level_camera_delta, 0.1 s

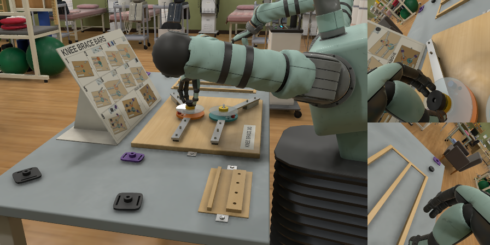R 235 312 1551, 0 100 0, -91 0 41, 42, tips 13 12 105, 18 67 105, 3 67 105. L 16 362 1086, 1 100 -1, 58 -2 -82, 33, tips 12 -17 104, 20 -62 105, 5 -62 106. Base. Camera 432, 0 37 93, 100 1 0

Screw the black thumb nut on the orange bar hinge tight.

R500500500500500500501t500500500i500499500m500500500 L500499501500451501500t500500500i500500500m500500500 B500500500
